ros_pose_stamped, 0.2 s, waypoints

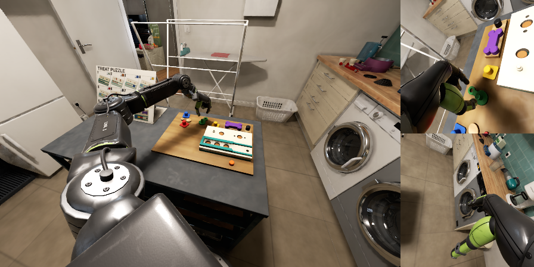R 385 -304 345, 0 0 -100, 100 0 0, 96, tips 15 -12 123, 21 106 124, 4 106 125, -13 107 122, -28 104 102. L 542 497 91, 6 5 -100, -95 31 -4, 22, tips 15 -21 124, 15 -72 125, 6 -43 74, -10 -40 66, -21 -39 60. Base. Head 45 42. Camera 80 60 507, 53 52 -67, 71 -71 0
right_pose: {position: {x: 0.3851, y: -0.3044, z: 0.3451}, orientation: {x: -0.707, y: -0.707, z: 0.000, w: 0.001}}
right_gripper: {position: 0.0960}
right_thumb: {thumb_x: 0.0149, thumb_y: -0.0120, thumb_z: 0.1231}
right_index: {index_x: 0.0211, index_y: 0.1056, index_z: 0.1242}
right_middle: {middle_x: 0.0039, middle_y: 0.1063, middle_z: 0.1253}
right_ring: {ring_x: -0.0126, ring_y: 0.1067, ring_z: 0.1216}
right_little: {little_x: -0.0282, little_y: 0.1044, little_z: 0.1022}
left_pose: {position: {x: 0.5418, y: 0.4967, z: 0.0909}, orientation: {x: -0.588, y: 0.808, z: 0.005, w: 0.038}}
left_gripper: {position: 0.0217}
left_thumb: {thumb_x: 0.0148, thumb_y: -0.0211, thumb_z: 0.1244}
left_index: {index_x: 0.0152, index_y: -0.0724, index_z: 0.1254}
left_middle: {middle_x: 0.0058, middle_y: -0.0431, middle_z: 0.0736}
left_ring: {ring_x: -0.0099, ring_y: -0.0402, ring_z: 0.0659}
left_little: {little_x: -0.0212, little_y: -0.0389, little_z: 0.0597}
base: {forward: 0.0000, left: 0.0000, turn_left: 0.000}
head: {pan: 0.785, tilt: 0.733}

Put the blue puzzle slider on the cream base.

right_pose: {position: {x: 0.3851, y: -0.3043, z: 0.3451}, orientation: {x: -0.707, y: -0.707, z: 0.000, w: 0.001}}
left_pose: {position: {x: 0.5349, y: 0.5482, z: 0.0904}, orientation: {x: -0.633, y: 0.774, z: 0.002, w: 0.025}}
left_gripper: {position: 0.0216}
left_thumb: {thumb_x: 0.0149, thumb_y: -0.0209, thumb_z: 0.1244}
left_index: {index_x: 0.0149, index_y: -0.0721, index_z: 0.1254}
left_middle: {middle_x: 0.0057, middle_y: -0.0432, middle_z: 0.0737}
left_ring: {ring_x: -0.0099, ring_y: -0.0402, ring_z: 0.0656}
left_little: {little_x: -0.0209, little_y: -0.0389, little_z: 0.0597}
head: {pan: 0.783, tilt: 0.733}
